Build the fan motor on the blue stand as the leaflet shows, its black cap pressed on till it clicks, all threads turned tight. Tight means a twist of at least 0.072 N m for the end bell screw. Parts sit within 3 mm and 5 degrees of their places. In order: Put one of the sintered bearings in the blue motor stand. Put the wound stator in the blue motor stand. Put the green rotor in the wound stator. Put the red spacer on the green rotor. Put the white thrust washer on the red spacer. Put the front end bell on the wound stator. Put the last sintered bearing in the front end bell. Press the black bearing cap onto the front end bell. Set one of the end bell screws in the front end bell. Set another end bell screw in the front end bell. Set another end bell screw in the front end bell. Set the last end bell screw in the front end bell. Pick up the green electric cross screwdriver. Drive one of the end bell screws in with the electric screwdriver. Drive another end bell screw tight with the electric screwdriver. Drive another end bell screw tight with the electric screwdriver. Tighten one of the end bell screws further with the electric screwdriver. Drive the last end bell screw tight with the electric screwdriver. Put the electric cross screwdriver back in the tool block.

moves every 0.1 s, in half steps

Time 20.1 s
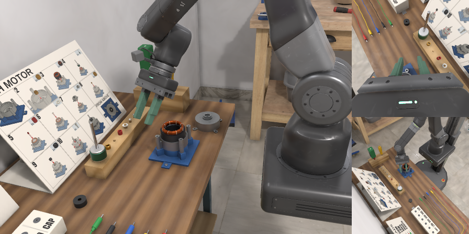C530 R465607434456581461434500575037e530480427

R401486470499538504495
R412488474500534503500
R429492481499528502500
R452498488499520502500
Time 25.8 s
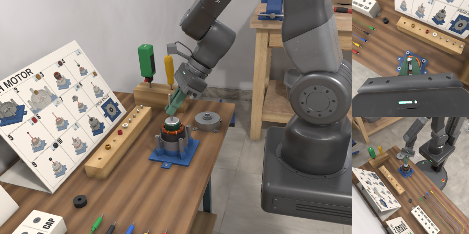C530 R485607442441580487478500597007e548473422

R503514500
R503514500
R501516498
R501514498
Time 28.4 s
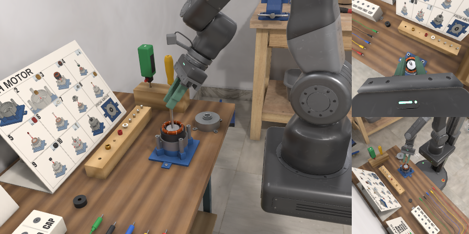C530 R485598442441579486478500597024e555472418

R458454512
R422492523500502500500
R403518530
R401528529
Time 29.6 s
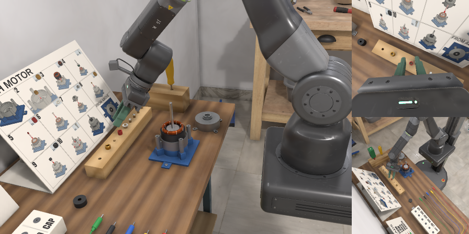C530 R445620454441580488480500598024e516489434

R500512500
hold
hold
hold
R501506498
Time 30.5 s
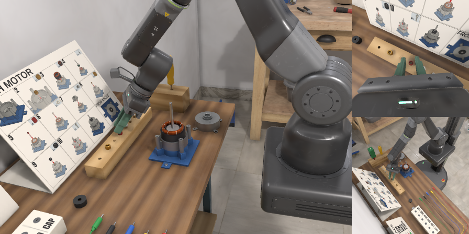C530 R445626454441580488480500598024e512493437

R503516500
R501506498
hold
hold
R501500498500500500476
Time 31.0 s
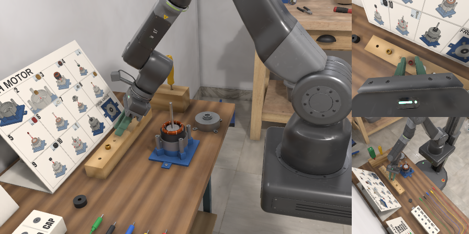C530 R445627454441580488480500598024e511494438

hold
hold
hold
hold
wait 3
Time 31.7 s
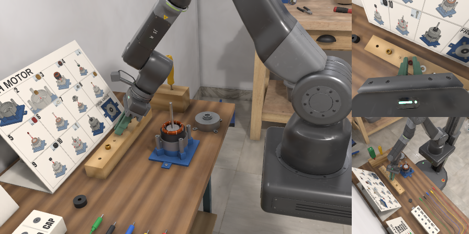C530 R445627454441580488480500598012e511494438

R500488500
R503476500
R504458498
R508444497
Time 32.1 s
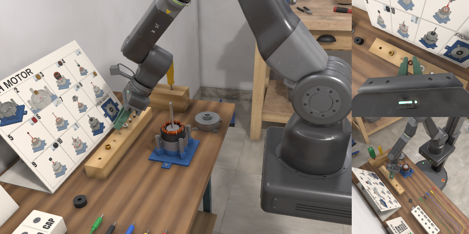C530 R445621454441580488480500598012e514491436

R525430492
R543422487
R561418481
R573422476500498500500
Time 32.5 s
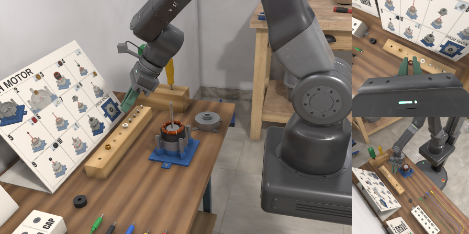C530 R455605451441580488480500598012e529481428

R586434474
R594446473500498500500
R599454471
R596460472
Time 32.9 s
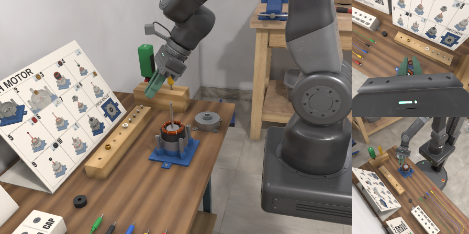C530 R475593445441579487479500598012e551472418

R580478474
R561498481498498499500
R533514489
R511520496
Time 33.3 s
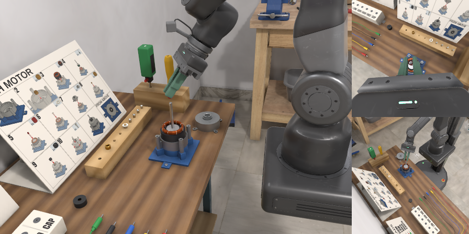C530 R486593442441580486478501598012e562470413

R500516500501500498500
hold
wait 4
R498500499
hold
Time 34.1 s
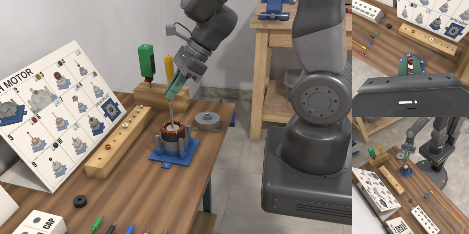C530 R485594442441580487478500598012e560470414

R500500500
hold
hold
R500504500
R500508497
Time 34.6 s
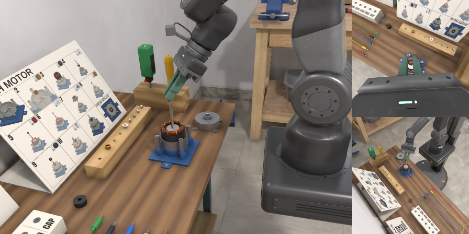C530 R485595442441580487478500598012e560471414

R501512498
R500512500
R500516500
R500524500
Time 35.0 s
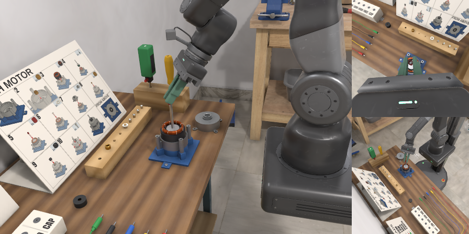C530 R485598442441580487478500598012e557471416

R501536498
R500548500
R500556500
R501556498
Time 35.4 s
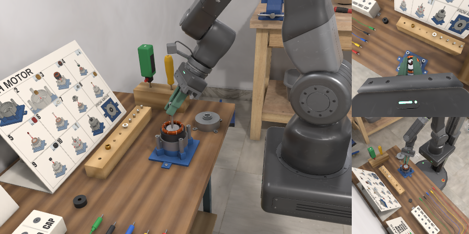C530 R485607442441580487478500598012e547474424

R501546498
R501532498
R501522498
R503516500
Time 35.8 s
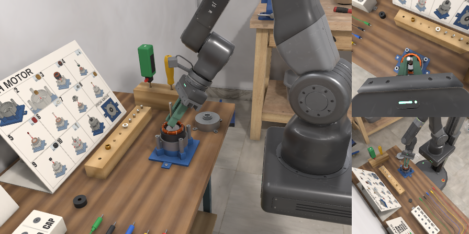C530 R485615442441580487478500598012e539478431

R500508500
hold
hold
hold
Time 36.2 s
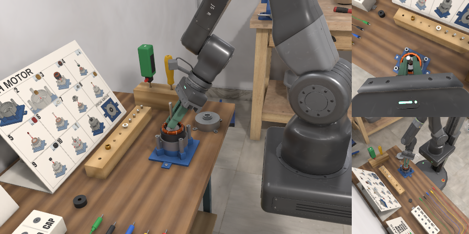C530 R485617442441580487478500598012e537478432

R501500498500500500510
hold
hold
hold
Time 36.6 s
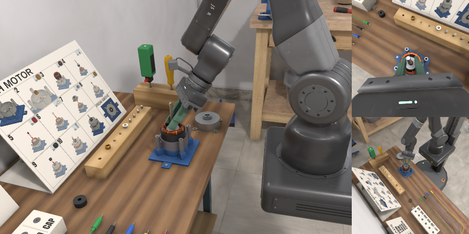C530 R485617442442580487478500598022e537478432

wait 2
R500488500
R500474500
R501454498
R501434498
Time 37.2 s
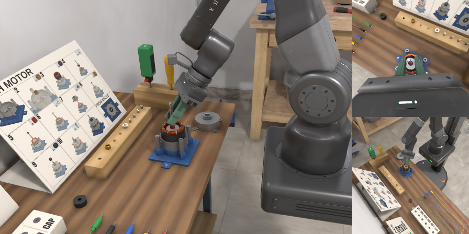C530 R485611442442580487478500598022e543476427

R501418498
R496416502500498500506
R471440515500494500500
R440470533500490500504
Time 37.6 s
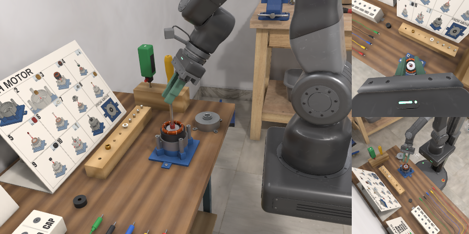C530 R483595443442580486476500597022e557471416

R417502544500486500500
R409524548500484500500
R410538549500484500500
R414544548500484503500
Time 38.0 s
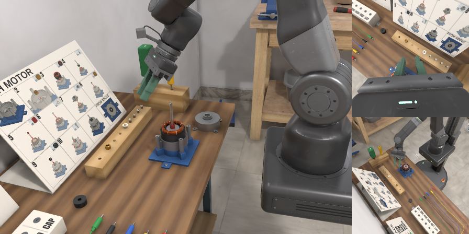C530 R464599453444580479465501594026e539477427

R424558543500484503500
R435570536502486501500
R452572525500490500500
R469564515500492500503
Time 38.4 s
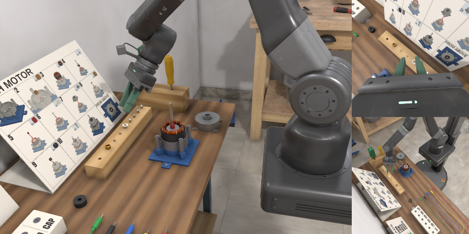C530 R450613461447580473456501590026e520489440

R486546507
R496530502
hold
R501502498502500501503
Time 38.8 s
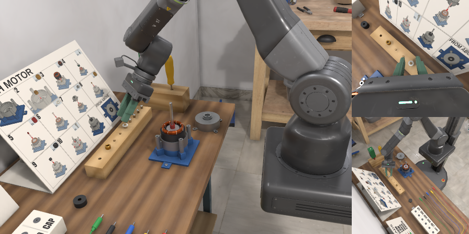C530 R448621462447580472454500589029e515494444

R501500498
hold
hold
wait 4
R503496497
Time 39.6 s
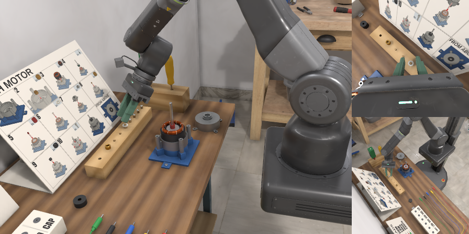C530 R448621462447580472454500589029e515494444

hold
hold
hold
R500506500
